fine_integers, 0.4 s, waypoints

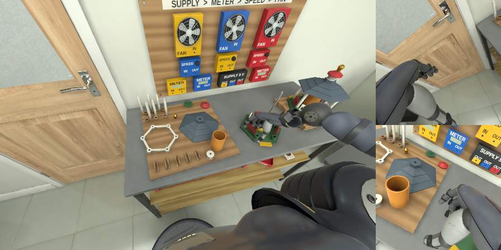R 342 -434 122, 2 32 -95, 100 -5 0, 49, tips 15 3 125, 15 90 125, 6 44 74, -10 40 66, -21 39 59. L 420 340 312, 0 0 -100, -100 0 0, 96, tips 15 12 123, 21 -106 124, 4 -106 125, -13 -107 122, -28 -104 102. Base. Camera 121 -32 598, 60 -27 -76, -41 -91 0
34213,-43363,12212,-21021,-20010,-3434,4867,1497,337,12472,1475,9033,12510,650,4376,7427,-974,4016,6592,-2112,3923,5947,42019,33992,31221,22220,-22204,-3,9600,1509,1201,12308,2107,-10571,12421,399,-10626,12528,-1252,-10684,12157,-2814,-10442,10219,0,0,0

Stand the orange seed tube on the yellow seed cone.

40070,-31382,11970,-17786,-22695,-2822,4890,1506,396,12431,1484,9061,12499,613,4335,7408,-978,4049,6540,-2088,3915,5952,42058,33970,31227,22223,-22213,11,9600,1509,1200,12309,2107,-10571,12421,399,-10626,12528,-1252,-10684,12157,-2815,-10442,10219,-18,0,-4
